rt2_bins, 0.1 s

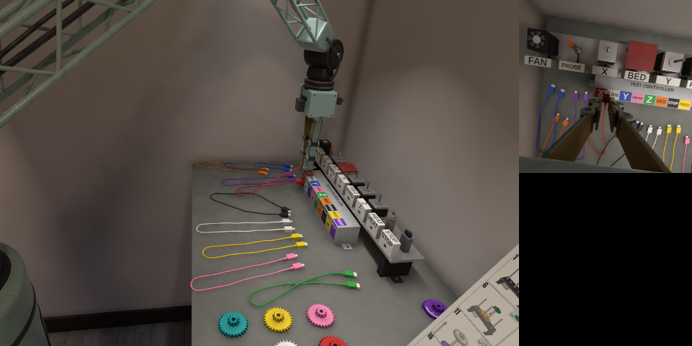R 929 -172 113, -1 -1 -100, -71 -70 2, 15. Base. Camera -18 -588 573, 75 48 -45, 56 -82 8

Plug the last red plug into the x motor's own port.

0 133 126 128 128 128 128 255 128 128 128
